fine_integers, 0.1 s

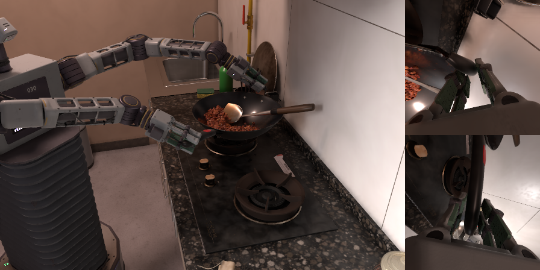R 713 184 239, 83 34 -45, 45 7 89, 33. L 702 711 243, 79 26 -56, -2 92 39, 23. Camera 1324 -643 867, -49 71 -51, 84 55 -3
71301,18409,23850,13784,18310,12193,3304,70173,71145,24295,1959,21953,4616,2308

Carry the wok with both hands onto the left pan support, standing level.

68213,21413,23786,14089,18171,12478,2367,67049,74364,24461,1781,21825,4720,6
